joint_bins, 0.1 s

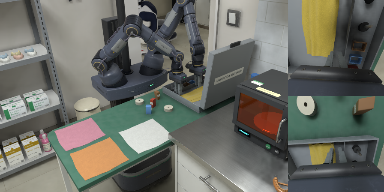R joints -38 58 13 94 -40 48 -15, 378 130 39, 9 0 -100, -100 -3 -9, 16. L joints 14 22 0 124 -38 30 -71, 373 292 39, 9 0 -100, -100 -3 -9, 16. Torso joints 533. Base. Camera 1492 -767 804, -76 44 -48, 53 84 -6

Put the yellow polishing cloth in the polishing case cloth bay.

130 126 130 123 130 134 123 37 128 126 132 122 133 137 124 37 128 128 128 128
